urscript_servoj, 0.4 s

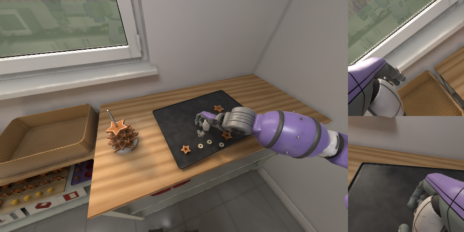R joints 60 64 -63 122 37 -49 77, 459 -159 63, 2 40 -91, 100 -6 0, 19, tips 17 23 106, 17 71 108, 6 44 74, -10 40 66. L joints 91 87 -41 105 80 -86 26, 442 447 345, 0 -1 -100, -99 -17 0, 96, tips 15 12 123, 21 -106 124, 4 -106 125, -13 -107 122. Torso joints 478. Base. Camera 144 -10 508, 68 -9 -73, -13 -99 0
servoj([1.0501, 1.1201, -1.0951, 2.1371, 0.6406, -0.8538, 1.3404]) # right
rq_move(206) # right
set_thumb([0.017, 0.023, 0.106]) # right
set_index([0.017, 0.071, 0.108]) # right
set_middle([0.006, 0.044, 0.074]) # right
set_ring([-0.010, 0.040, 0.066]) # right
servoj([1.5851, 1.5110, -0.7106, 1.8332, 1.3983, -1.5037, 0.4523]) # left
rq_move(0) # left
set_thumb([0.015, 0.012, 0.123]) # left
set_index([0.021, -0.106, 0.124]) # left
set_middle([0.004, -0.106, 0.125]) # left
set_ring([-0.013, -0.107, 0.122]) # left
set_torso([0.478])
set_base([0.000, 0.000, 0.0000])

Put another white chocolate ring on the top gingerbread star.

servoj([1.0518, 1.1174, -1.0958, 2.1325, 0.6429, -0.8535, 1.3377]) # right
set_middle([0.006, 0.044, 0.075]) # right
servoj([1.5853, 1.5057, -0.7111, 1.8289, 1.3948, -1.5057, 0.4510]) # left
set_base([-0.029, 0.009, -0.1593])
